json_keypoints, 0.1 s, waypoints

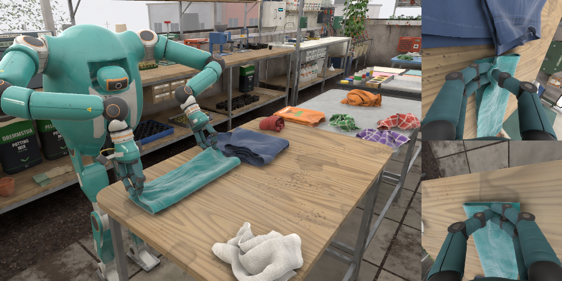R 559 -190 851, 26 0 -96, -96 0 -26, 0, tips 0 -7 144, 12 7 146, -12 4 146. L 499 181 843, 64 2 -76, 76 4 64, 0, tips 0 7 143, 12 -10 145, -12 -8 145. Base. Camera 1230 -560 1317, -65 65 -39, 71 70 -1
{"right": {"points": [527.1, -190.3, 966.8, 568.3, -189.9, 853.7, 549.0, -189.8, 848.4], "thumb": [0.0, -7.0, 144.5], "index": [11.5, 6.8, 146.2], "middle": [-11.5, 3.7, 146.2]}, "left": {"points": [421.5, 178.0, 934.4, 506.3, 181.0, 849.1, 491.1, 180.1, 836.2], "thumb": [0.0, 7.5, 143.1], "index": [11.5, -10.0, 145.4], "middle": [-11.5, -8.5, 145.0]}, "base": [0.0, 0.0, 0.000]}

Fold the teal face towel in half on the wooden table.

{"right": {"points": [525.9, -190.2, 954.9, 567.9, -189.8, 842.0, 548.6, -189.8, 836.6], "thumb": [0.0, -5.7, 143.5], "index": [11.5, 5.7, 145.6], "middle": [-11.5, 3.9, 146.0]}, "left": {"points": [422.0, 179.1, 926.8, 506.9, 182.1, 841.5, 491.7, 181.0, 828.6], "thumb": [0.0, -10.1, 132.6], "index": [11.5, 7.3, 137.1], "middle": [-11.5, 6.5, 137.7]}, "base": [0.2, 0.1, 0.000]}
